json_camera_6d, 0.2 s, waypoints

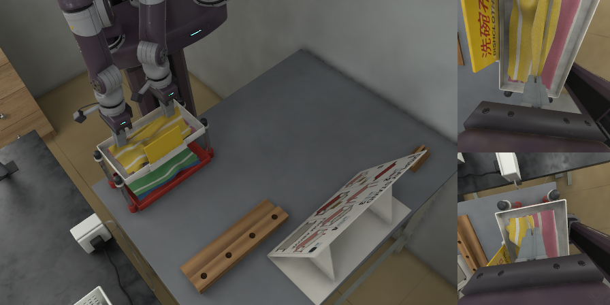R -312 -33 1165, -4 67 74, -64 -58 50, 2. L -182 -124 1222, 7 60 79, -64 -58 50, 3. Base. Camera 1122, -8 -60 -80
{"right": {"position": [-0.312, -0.033, 1.165], "rotation": [-0.768, 0.454, -0.451, -0.639, -0.583, 0.501], "gripper": 0.002}, "left": {"position": [-0.182, -0.124, 1.222], "rotation": [-0.762, 0.547, -0.347, -0.644, -0.581, 0.498], "gripper": 0.003}, "base": [0.000, 0.000, 0.000]}

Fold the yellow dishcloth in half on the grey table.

{"right": {"position": [-0.321, -0.035, 1.186], "rotation": [-0.770, 0.472, -0.429, -0.638, -0.583, 0.503], "gripper": 0.002}, "left": {"position": [-0.189, -0.127, 1.245], "rotation": [-0.761, 0.551, -0.341, -0.644, -0.584, 0.494], "gripper": 0.005}, "base": [0.000, 0.000, 0.000]}
